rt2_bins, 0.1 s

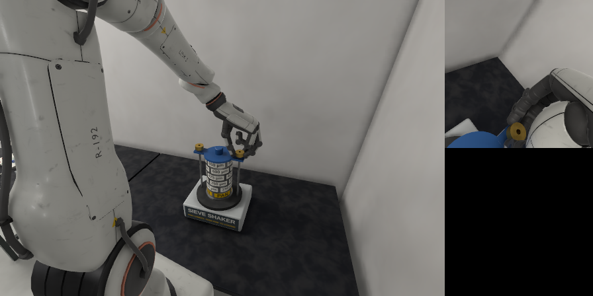R 564 0 302, 0 1 -100, 49 -87 -1, 22, tips 21 45 176, 34 86 178, 8 89 178, -14 58 84, -30 58 76. Base. Camera -13 -227 671, 77 39 -50, 45 -89 0

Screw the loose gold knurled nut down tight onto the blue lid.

0 128 128 128 127 128 86 242 128 128 127 128 127 128 128 127 127 128 128 128 128 128 127 128 128 128
